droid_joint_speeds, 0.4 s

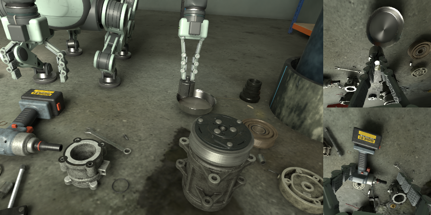R joints 37 8 -72 68 38 -78 58, 481 28 162, 0 0 -100, 0 100 0, 116. L joints -23 30 12 95 36 -60 -9, 374 445 160, 30 -1 -95, 0 100 -1, 15. Torso joints 11. Camera 1010 351 436, -84 2 -54, -2 100 6

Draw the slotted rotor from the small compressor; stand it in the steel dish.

[0.00, 0.00, 0.00, 0.00, 0.00, 0.00, 0.00, 0.00, -0.25, 0.07, 0.16, -0.21, 0.30, 0.29, -0.32, 1.00, 0.000]
